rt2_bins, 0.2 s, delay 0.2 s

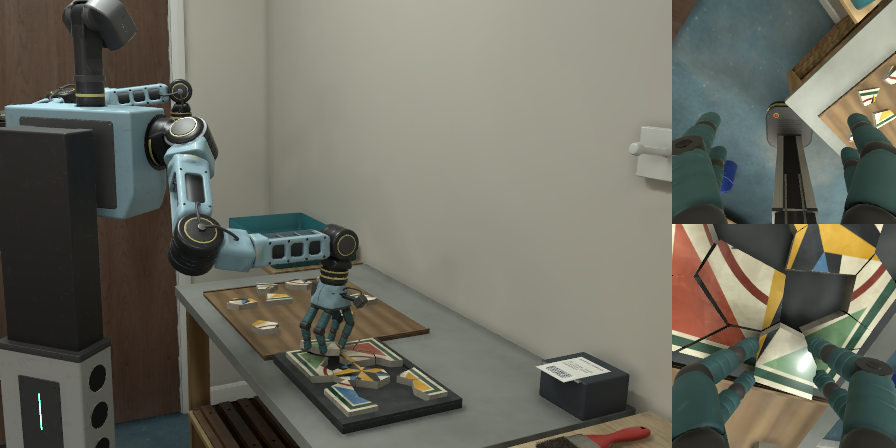R 89 -544 49, -8 7 -99, -93 36 10, 41, tips 19 -29 130, 19 28 130, -19 36 131, -19 -36 131. L 512 53 326, 0 0 -100, 0 -100 0, 112, tips 19 66 131, 19 -66 131, -19 -66 131, -19 66 131. Base. Camera -1296 -1051 636, 92 33 -22, 34 -94 2

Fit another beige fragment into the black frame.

0 128 128 129 128 128 128 196 128 128 128 128 128 128 128 128 128 128 128 128 128 128 128 128 128 128 0 128 128 128 128 128 128 128 128 128 128 128 128 128 128 128
